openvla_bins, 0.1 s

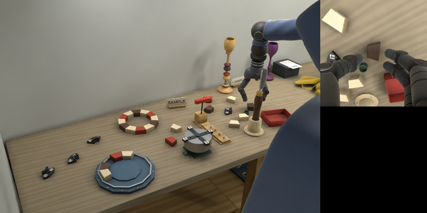R 468 -42 1755, 0 87 49, 100 5 -8, 44, tips 0 -34 177, 15 32 178, -15 32 178. Base. Camera 1717, 0 -87 -49

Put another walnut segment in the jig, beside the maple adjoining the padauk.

128 133 132 128 128 128 73 128 128 128 128 128 128 128 128 128 128 128 128
